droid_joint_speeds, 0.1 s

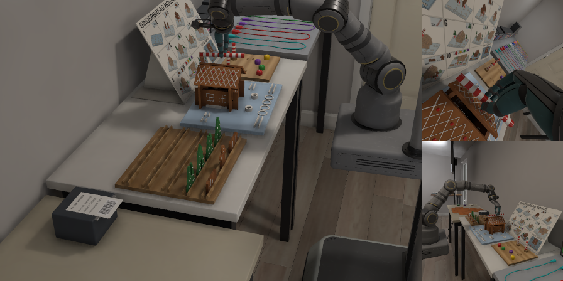R joints -35 36 -43 69 -13 78 85, 552 -37 1010, 0 0 -100, 10 -100 0, 9, tips 13 27 105, 18 48 106, 4 50 105. Torso joints 487. Base. Camera 104 1679 1734, 24 -83 -51, -96 -26 -2

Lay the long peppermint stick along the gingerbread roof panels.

[-0.07, 0.09, 0.00, -0.02, 0.02, 0.02, 0.23, 1.00, 0.000, 0.000, 0.000, 0.000, 0.000, 0.000, 0.000, 0.000, 0.000, 0.000, 0.000, 0.000, 0.00]
